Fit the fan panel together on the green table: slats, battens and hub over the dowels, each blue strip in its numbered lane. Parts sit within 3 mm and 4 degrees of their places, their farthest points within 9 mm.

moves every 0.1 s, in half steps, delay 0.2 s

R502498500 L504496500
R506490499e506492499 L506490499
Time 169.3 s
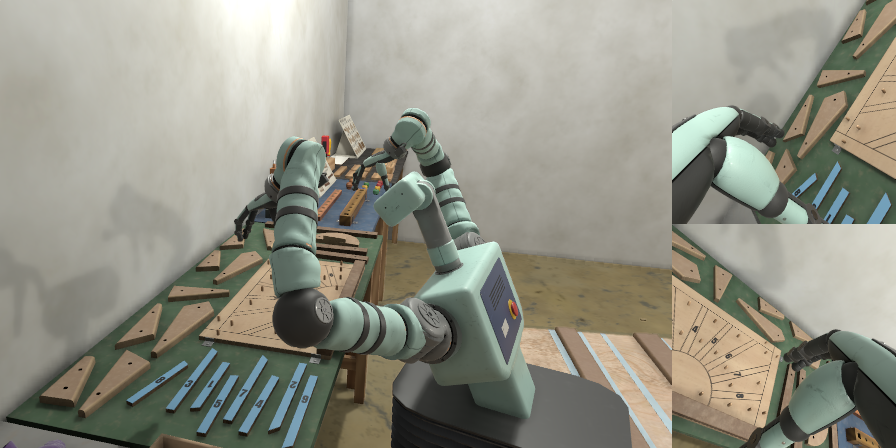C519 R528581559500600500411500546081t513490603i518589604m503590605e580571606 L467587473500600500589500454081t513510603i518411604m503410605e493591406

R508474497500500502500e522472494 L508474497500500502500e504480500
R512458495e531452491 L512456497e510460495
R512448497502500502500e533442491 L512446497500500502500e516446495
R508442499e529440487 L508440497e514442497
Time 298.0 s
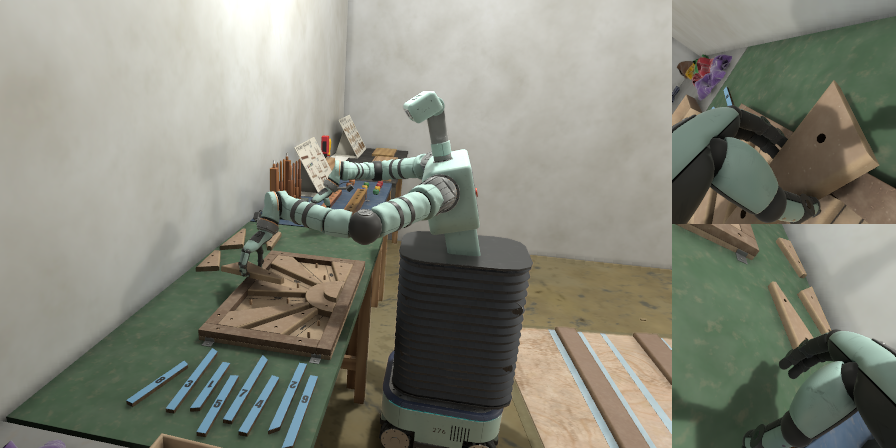C519 R488644691500600501412500453064t512501604i518578605m503578605e550612763 L446644560500600500548500588049t513492604i518429605m503431605e525603546

L537500437500442498500
L535508439500444498500
L530518449498454498500t502485498i499511499
L523526464498468500500
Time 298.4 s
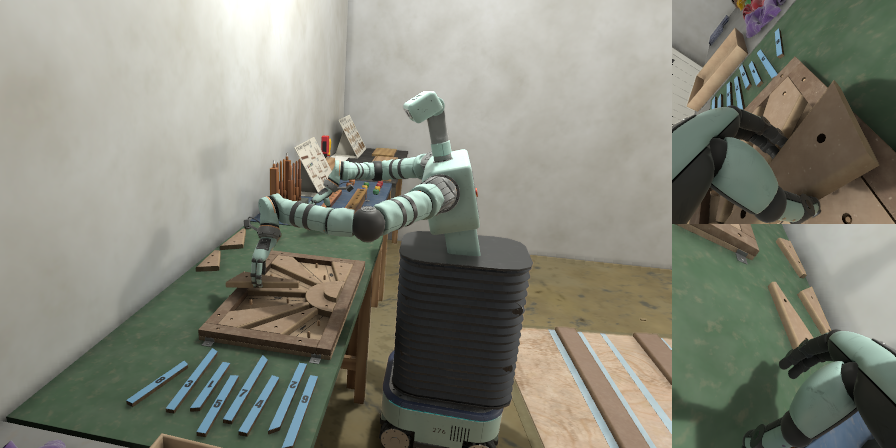C519 R488644691500600501412500453064t512501604i518578605m503578605e550612763 L454645545500600500506500600049t513492604i518429605m503431605e526600543

L515516483500482500500
hold
hold
hold
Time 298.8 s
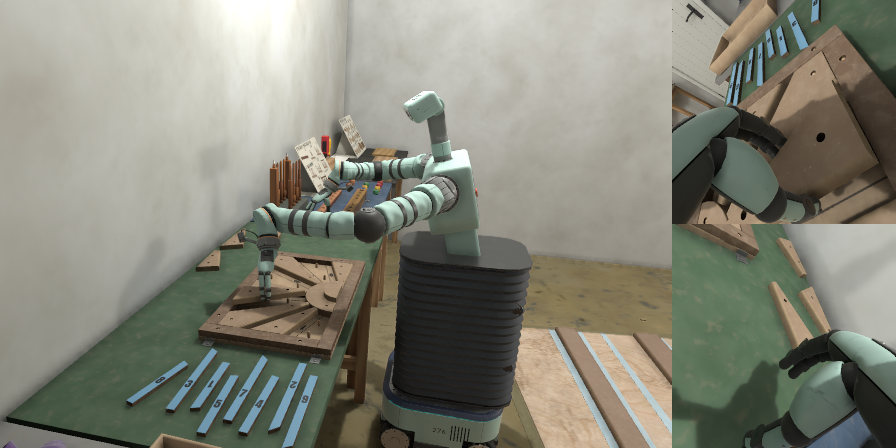C519 R488644691500600501412500453064t512501604i518578605m503578605e550612763 L458650538500600500484500599049t514492604i517429605m503431605e527600543

L502496502
Lt500486499i500510500m501503500
L504496502500502500500
L504494504500504498500
L504496504t500484498i499512499m500505499
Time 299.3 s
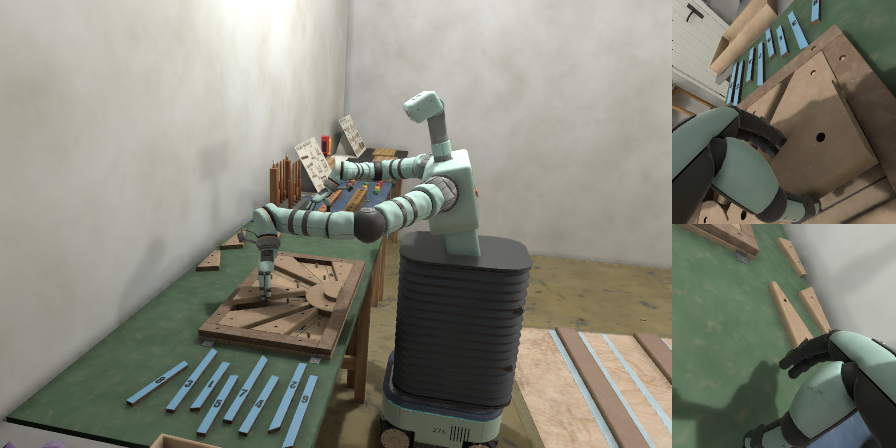C519 R488644691500600501412500453064t512501604i518578605m503578605e550612763 L457650539501600500485500599049t514492604i517429605m503431605e527600543

L504500502t501481498i499513498m500506499
L504504502i499514499
L502504502
L502504500t501482498i500512499m500505499
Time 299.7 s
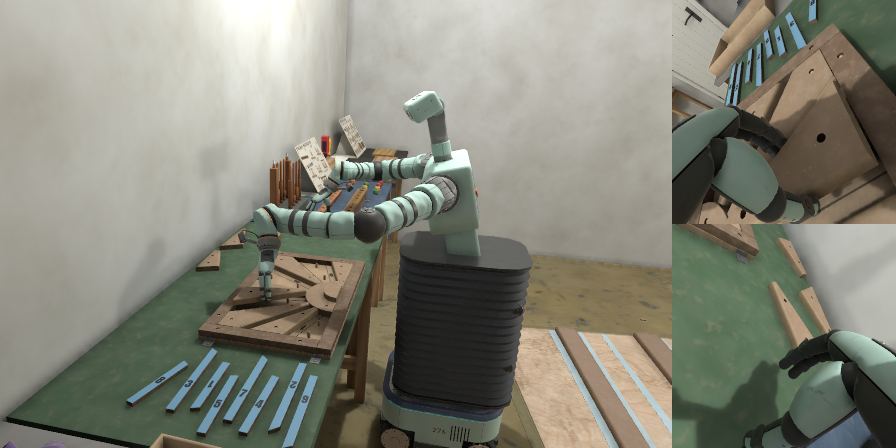C519 R488644691500600501412500453064t512501604i518578605m503578605e550612763 L458651539502600500486501599049t513491604i517429605m504431605e527601543

L502504500t501483498
L504506502t502474495i500518497m500508498
L504506502t503463490i500525495m501512498
L502508502i500525495
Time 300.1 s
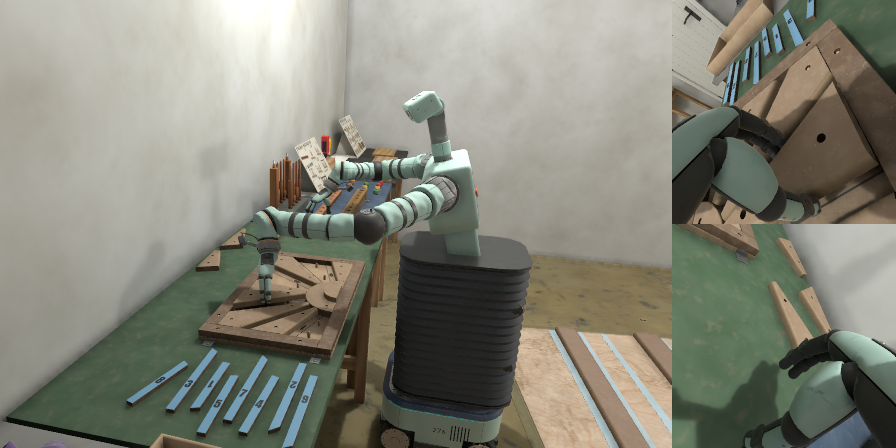C519 R488644691500600501412500453064t512501604i518578605m503578605e550612763 L458652539502600500486501599049t513491605i517429606m503431605e527602543

L502510502t503462488i500526494m500512497
L502510502
L502508502t503463489m500512497
L502508502t502466492i499523496m500510498
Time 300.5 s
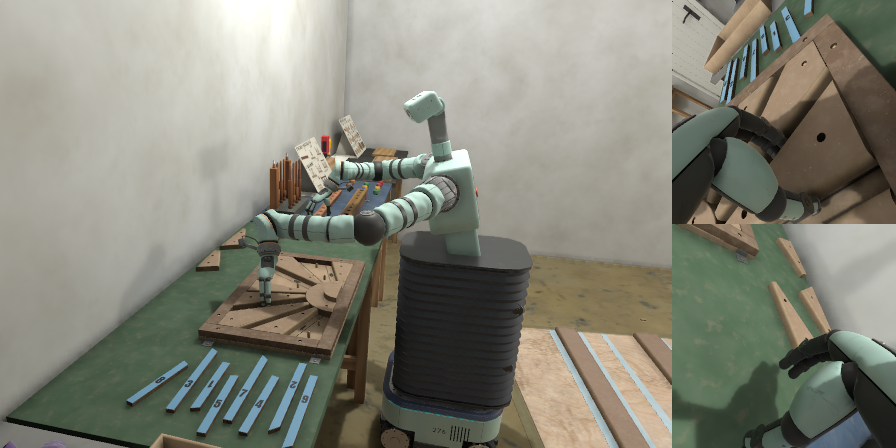C519 R489644691500600501412500453064t512501604i518578605m503578605e550612763 L458655539502600500486501599048t513491605i517430605m504431605e527603544

L502510502t502470493i500520496m500509498
L502496500t501476496i500517498m500507499
L502496500t501478496i500516498m500506499
Lm500507499
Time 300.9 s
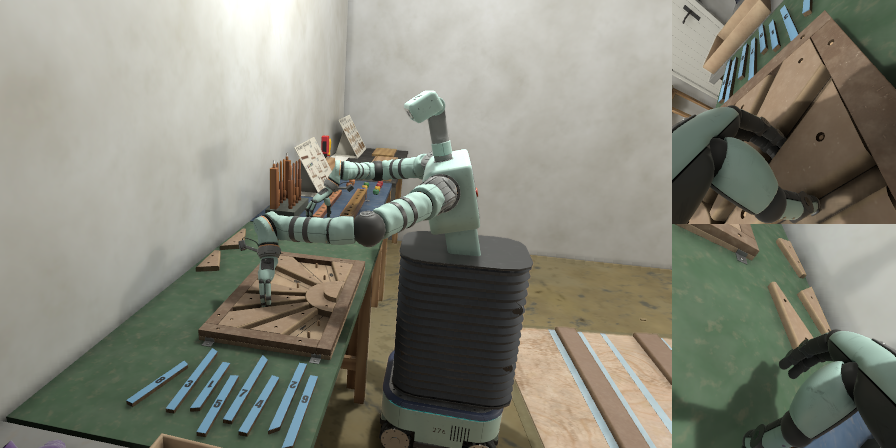C519 R489644691499600501412500453064t512501604i518578605m503578605e550612763 L458656539501600499486501599048t513491604i517429605m504431605e526604544

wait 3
L502496502t501481498i500513499m500506499
Lt501492500i500506500m500502500
Lt500501500i500499500m500499500
Li500499500
Lt500501500i500498500m500498500
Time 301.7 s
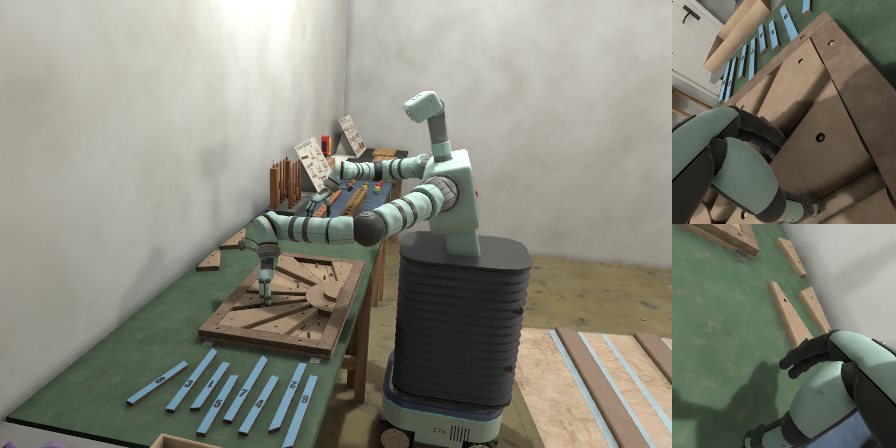C519 R488644691500600501412500453064t512501604i518578605m503578605e550612763 L458656539502600500486501599050t513493605i517429605m503431605e527603544

L502492502500502500500t500502500i500498500m500497500
L501466506500504500500t500505500i500496500m500495500
L495440514500510500500i500496500m500495500
L480442542500530500500t500508500i500492500m500491500
L462458568500548500500t500511500i500489500m500487500
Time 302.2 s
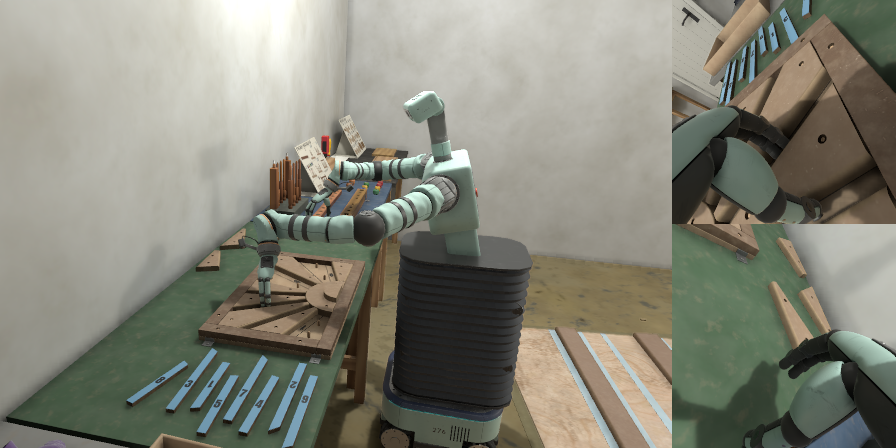C519 R488644691500600501412500453064t512501604i518578605m503578605e550612763 L457653539502600500488501599056t513495604i517425605m503428605e527602544

L455478578500556500500t500510499i500491499
L453492580500558502500i500496500
L455496578502558502500
L455496578502558502500
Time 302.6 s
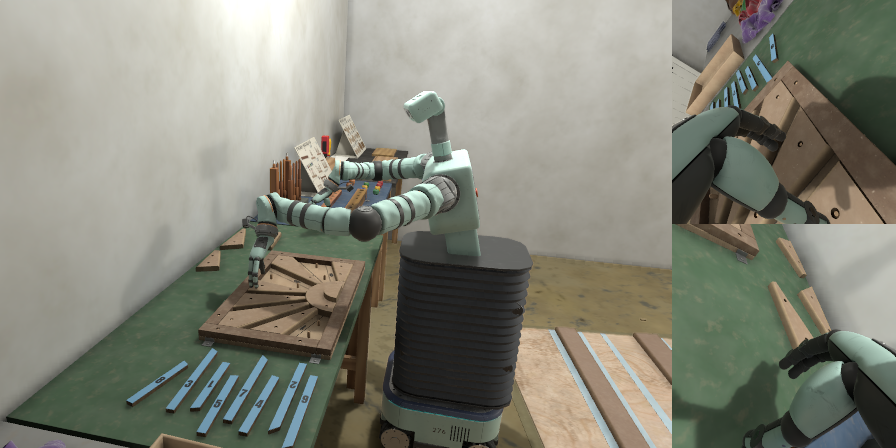C519 R488644691500600501412500453064t512501604i518578605m503578605e550612763 L450644552502600499520501598080t513507604i517414605m503415605e524601546

L455496578500558502500
L455498578500558502500
L455498580502558502500
L455496580502558502500
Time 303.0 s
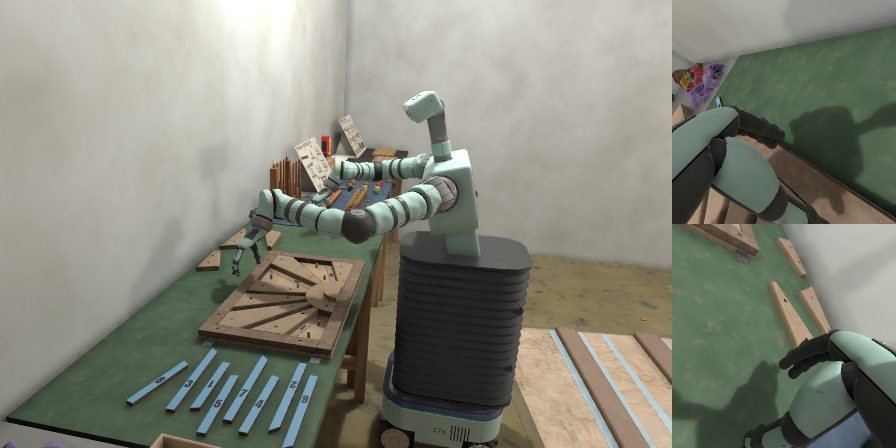C519 R488644691500600501412500453064t512501604i518578605m503578605e550612763 L439644569501600499560500580081t513509604i517413605m503413605e519605552

L455498576502558502500
L458498572502554502500
L465496559502544502500
L476496544500532502500
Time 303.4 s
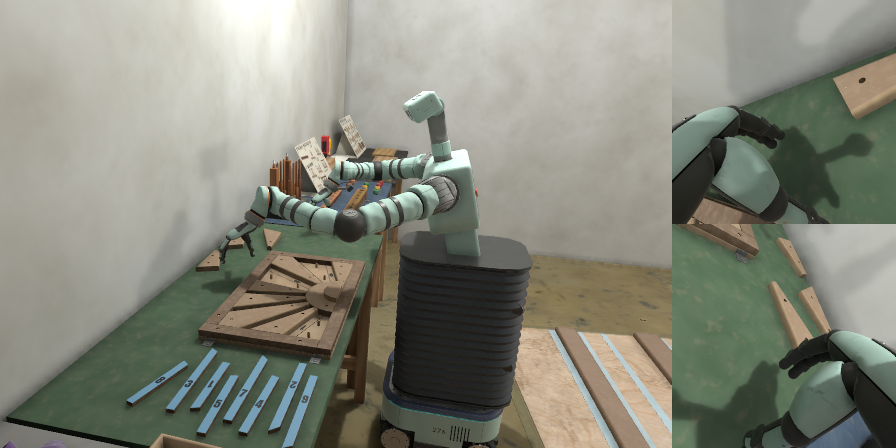C519 R488644691500600501412500453064t512501604i518578605m503578605e550612763 L428644587501600499589500546081t513509604i517413605m503413605e515607560

L488496525500518502500
hold
hold
hold
